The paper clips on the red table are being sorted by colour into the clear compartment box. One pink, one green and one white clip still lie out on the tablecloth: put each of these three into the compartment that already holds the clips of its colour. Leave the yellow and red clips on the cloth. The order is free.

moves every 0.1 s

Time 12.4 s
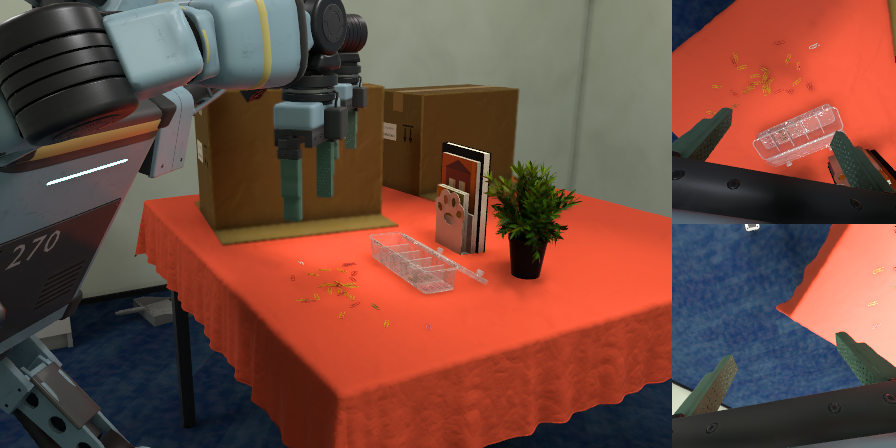C516 R495550446500600500530499595110e447507386 L508553555500600501529499596110e451511606

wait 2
L500500501
L500501503499499500500
L500502504
L500503506499499500500e496502503
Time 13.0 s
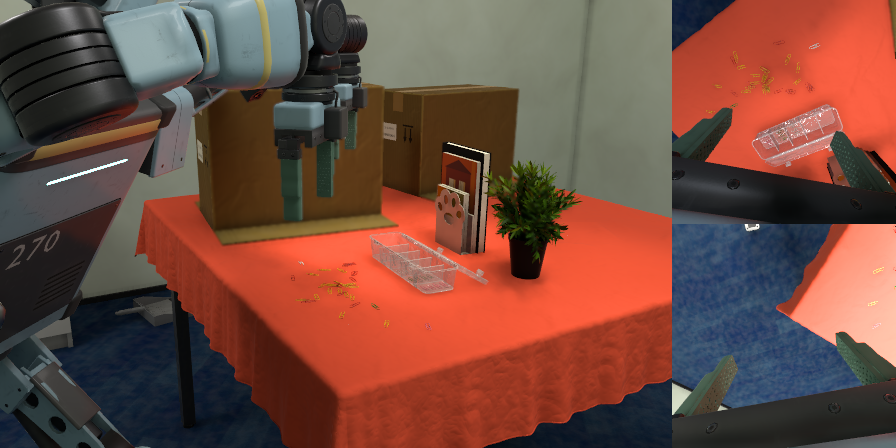C516 R495550446501600501530499595110e447507386 L508553556500600500529500596110e450512606

L499504507499498500500e494502504
L499504508498497500500e493505505
L499505509498497500500e493508506
L499507509498498500500e493509506
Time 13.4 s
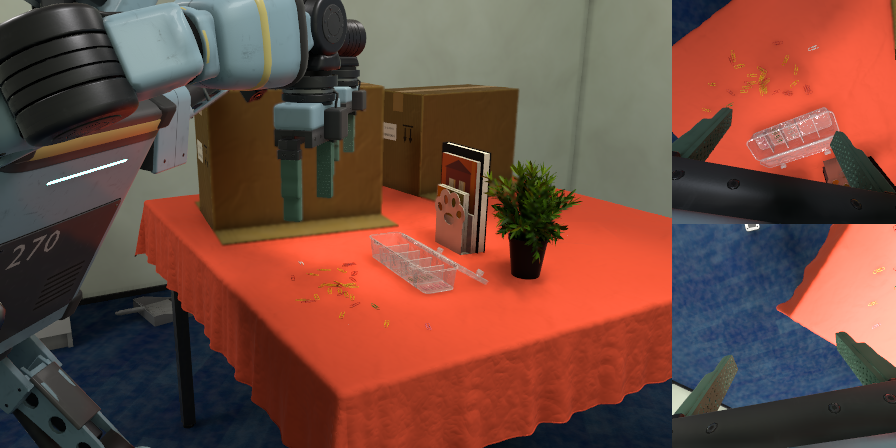C516 R495551446500600501530499595110e447507386 L507555560500600497525503597110e448514608

L499508509497498500500e493510506
L499509509496497500500e492512507
L499511509496497500500e493514507
L499513507496498501500e495515506
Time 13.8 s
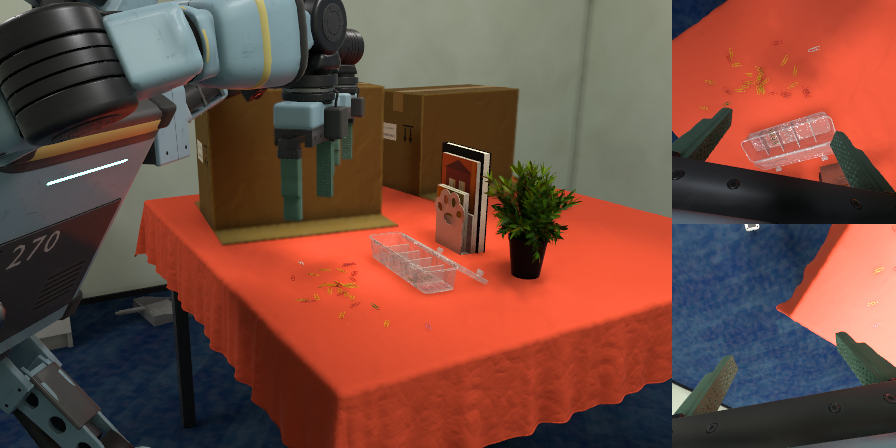C516 R495550446501600501530499595110e447507386 L507559563500600492522508597110e444520612

L500514505496498501500e496515505
L500515503495499501500e496517505
L500516500495500501500e499519504
L501516498495500501500e500519503
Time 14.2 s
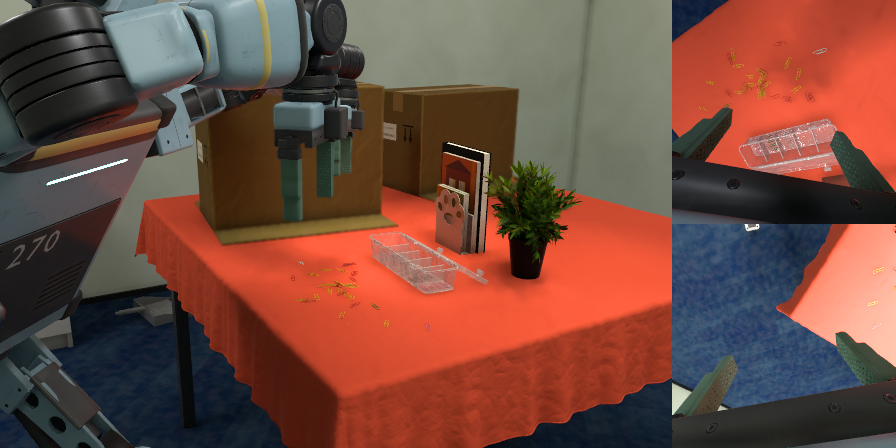C516 R495550446501600501530499595110e447507386 L507566565499599484520516597110e443528614

L502517495495501501500e502521502
L503517491495502501500e505519500
L503517488495503501500e508518499
L503517485495504501500e509521498
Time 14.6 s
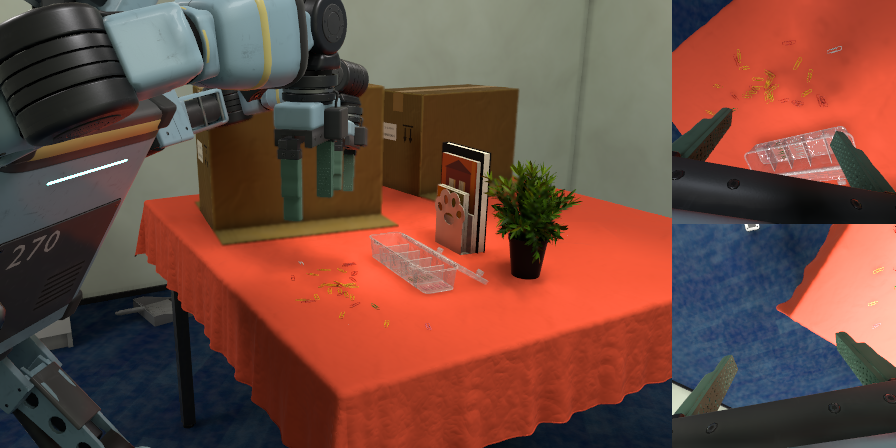C516 R495551446500600501530499595110e447507386 L508574561496597476522524595110e445536614

Re500499501 L505516483496505500500e511519496
L505517482497506500500e513515495
L506516478497508500500e516514493
L506514477498509500500e518512491
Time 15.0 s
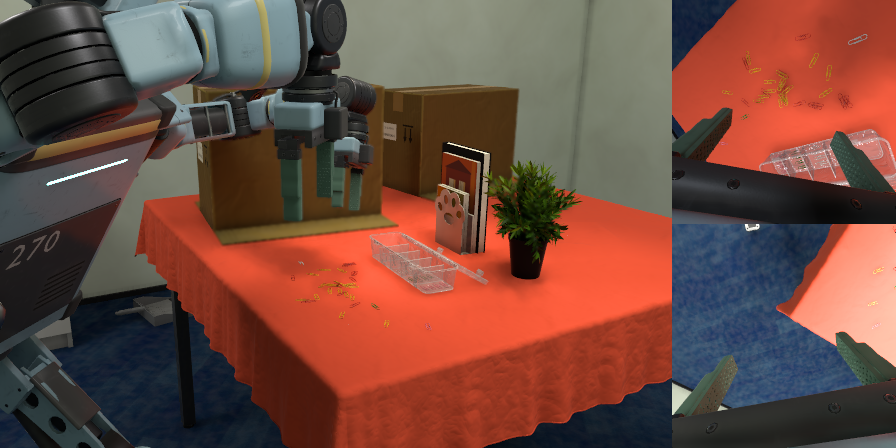C516 R495551446500600500530499595110e447507386 L510580554494596472529528591110e451544611

L506512478500509499500e517508491
L505510477500509499500e518505490
L505508477501509499500e519502489
L505507478502509498500e518501489
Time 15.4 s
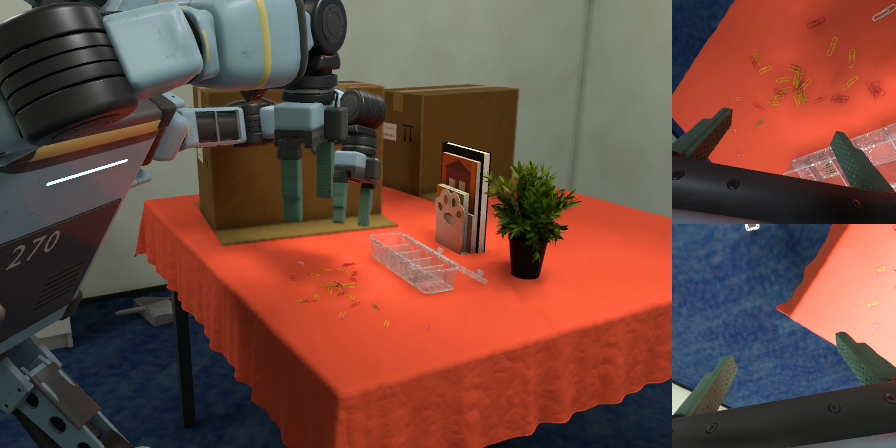C516 R495551446500600500530499595110e447507386 L512585544491596473542529586110e459546606

L505505479502509497500e518499488
L505505480503509498500e518496488
L505503482504509498500e517494488
L505501484504509497500e515492489
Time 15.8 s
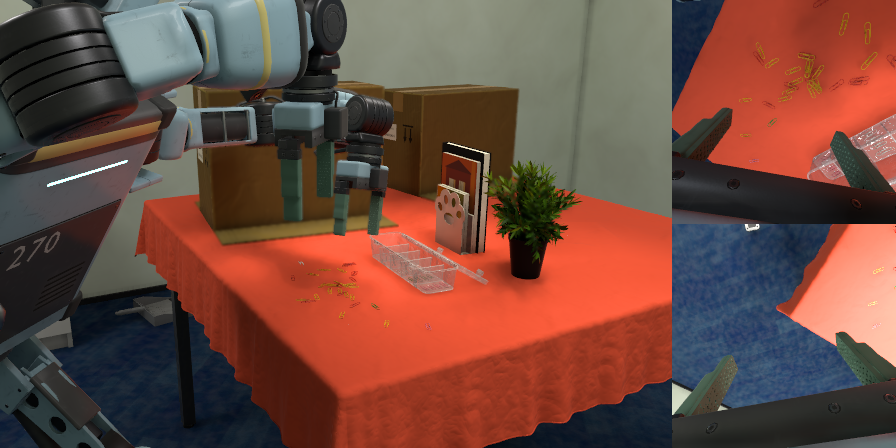C516 R495550446500600500530499595110e447507386 L515588534490597479556522580110e467545601

L505501486504508497500e514492489
L504500488504508497500e512490490
L504499490505507497500e512489489
L505499492505506497500e509489492
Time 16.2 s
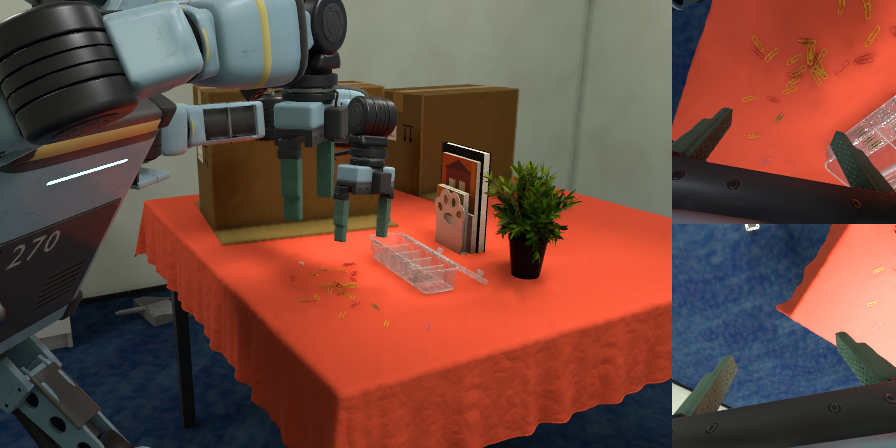C516 R495550446500600500530499595110e447507386 L516588528493599487567514573110e473541596

L505499494505506497500e509489491
L504498496505505497500e507490493
L504498496504504497500e507490492
L503498498504503498500e505490495
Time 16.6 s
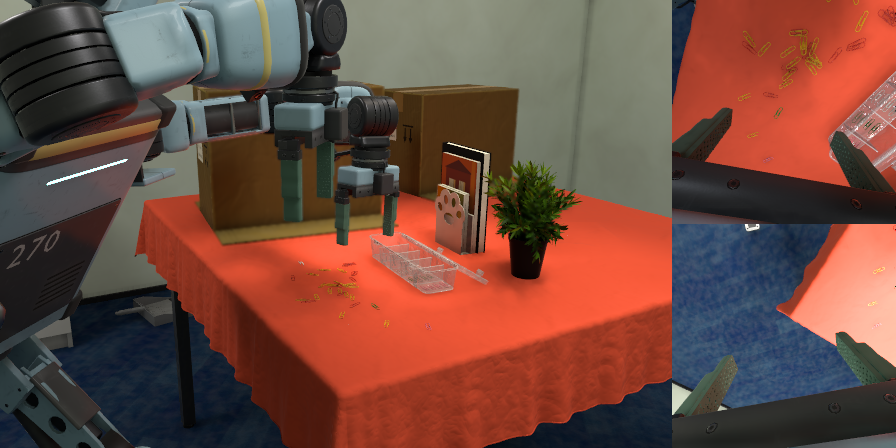C516 R495551446500600500530499595110e447507386 L518587526497600495573506569110e476536592

L503498498503503498500
L503498499503502498500
L503497499502502499500e503494497
L501499500501501499500e502494498
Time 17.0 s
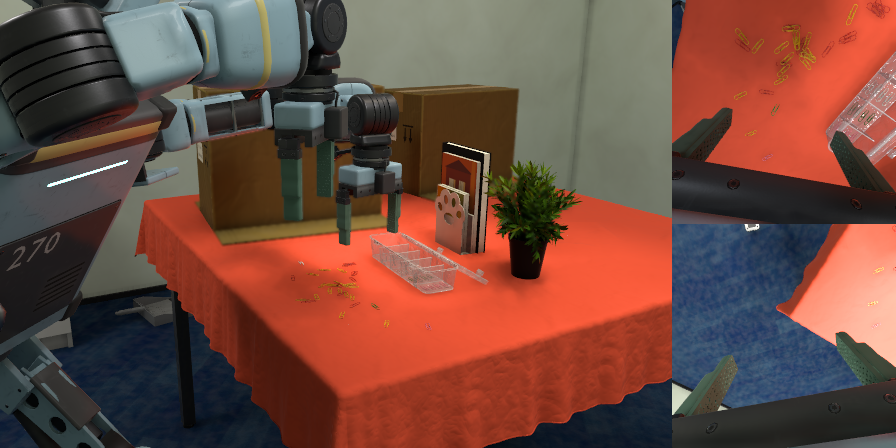C516 R495550446501600500530499595110e447507386 L520586526499600499575501566110e477533590

L500500500501501499500e499497499
Le500499499
hold
hold
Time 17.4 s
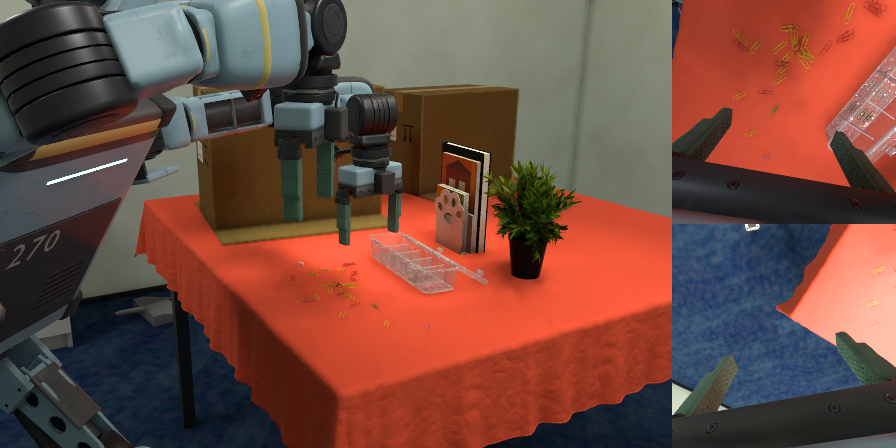C516 R495551446500600500530499595110e447507386 L520586526500600500576500565110e477532590

R497500490 L503514493500504500460
R493500477 L506529486500509500460
R490500464 L507536484500511501460
R487500457 L507536485500512500460
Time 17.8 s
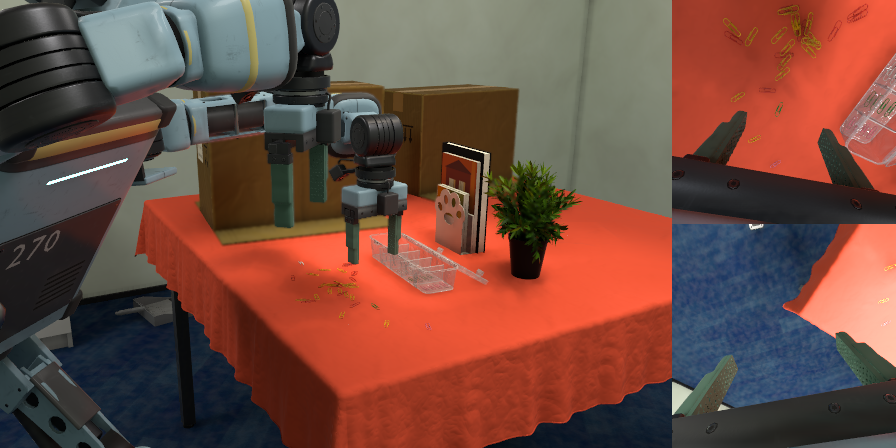C516 R493550439501600500530499595110e443507378 L521594522500600500581500558080e481536586

R488500462 L505532489500510499460e508509490
R491500473 L503525493499508500460e505506493
R495500487 L502514497499504500473
hold
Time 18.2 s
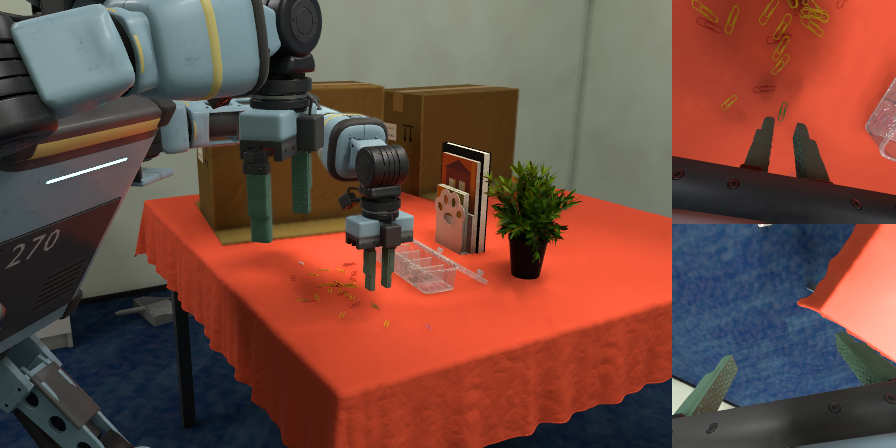C516 R489550424501600501530499595110e437509368 L523607517499600500589501546023e484539582

R500501500
hold
hold
hold
L499509500
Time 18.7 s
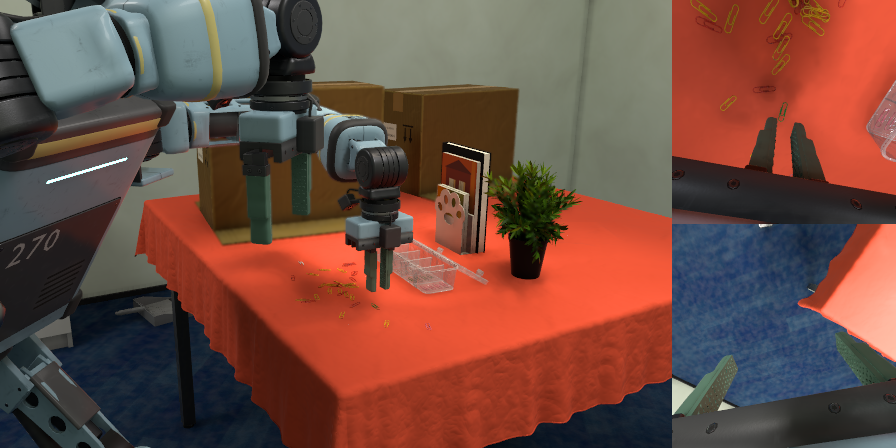C516 R489551424501600500530499595110e437509368 L523607517500600500589500546017e484539583

L497518501
L497519501
L498516501
L500512500500501500500
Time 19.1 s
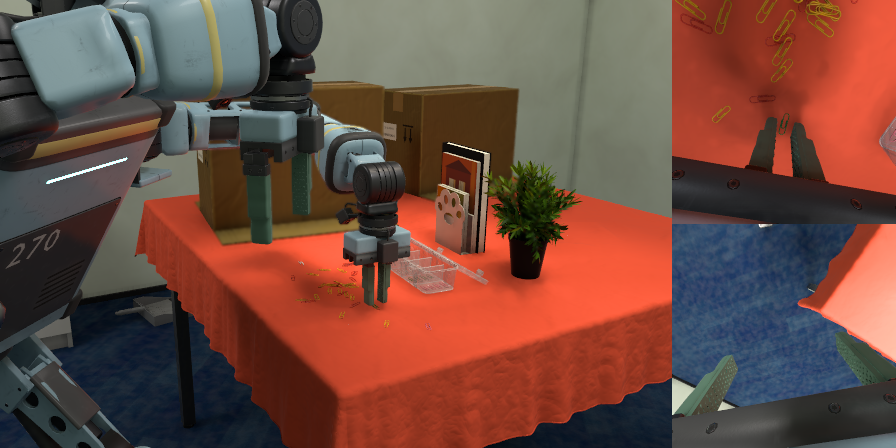C516 R489551424501600500530499595110e437509368 L522615518500600500589500546017e484543582

L500508499
hold
hold
hold
L500503500500500500493
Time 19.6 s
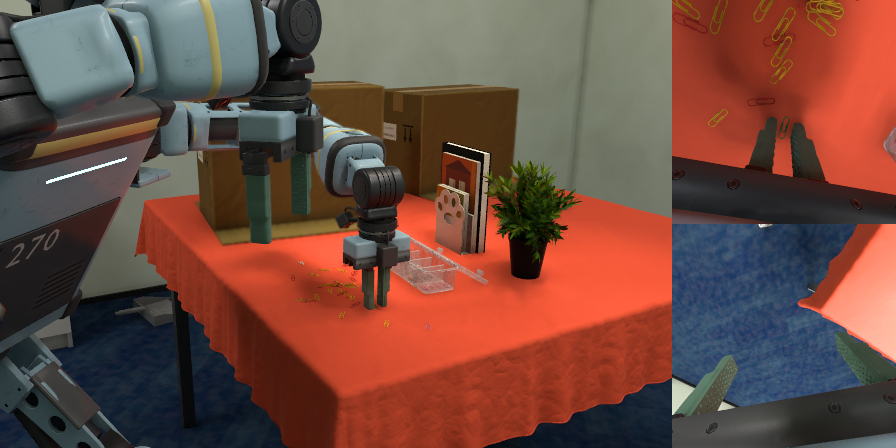C516 R488551424501600500530499595110e437509368 L522616518500600500589500546017e484543582

L500502499500497500500
L499502499499483501500
L499502499499468501500e501500499
L499502500500461501500
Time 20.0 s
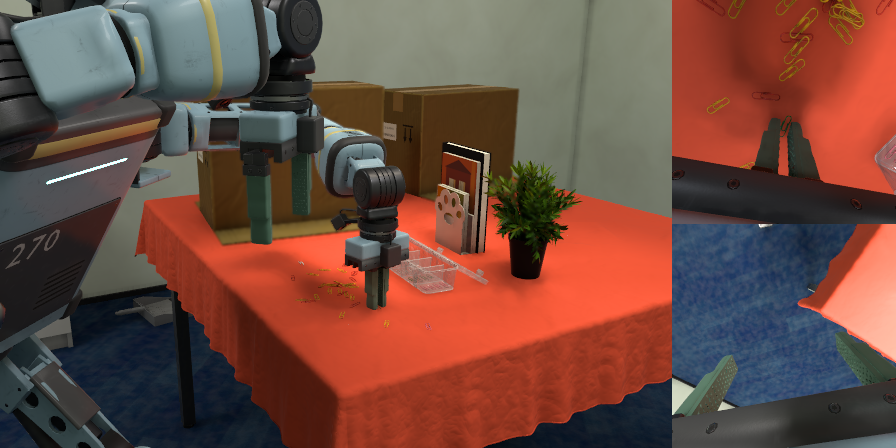C516 R489551424501600500530499595110e437509368 L523616517500600500575500566010e484543582

L498502499500462501500
L494502491499477501500
L489502482499494501500
L485502474499503501500
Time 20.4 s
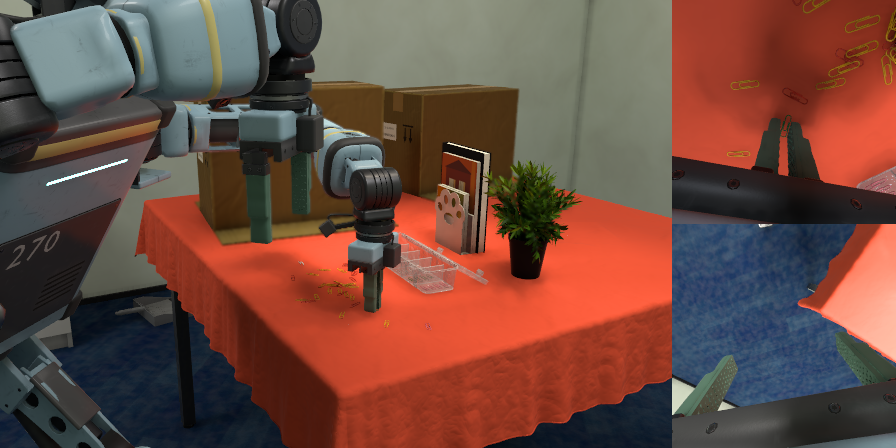C516 R488550424501600500530499595110e437509368 L520616513500600499548501588010e485544580

L483502470499505501500e510498484
L481502469500507501500
L479502467500509501500
L478502469500512501500
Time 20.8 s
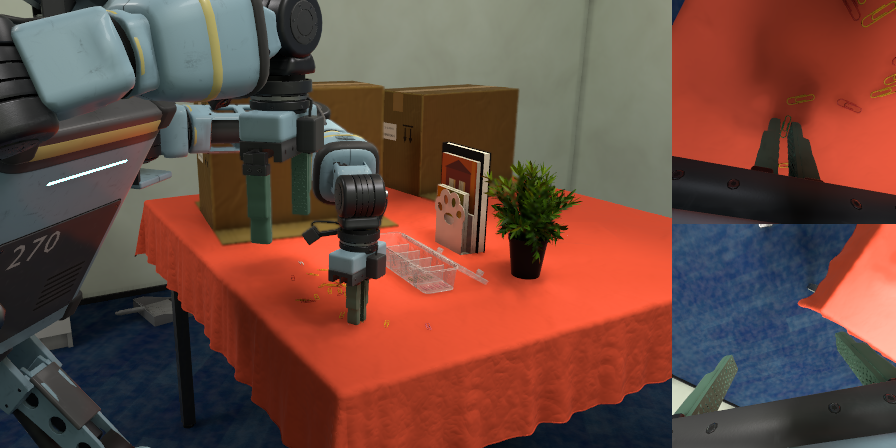C516 R489551424501600500530499595110e437509368 L512616500499600499557501582010e489544572

L478502472499514500500
L480502476499514501500
L483502481499513501500
L490502490499508501500
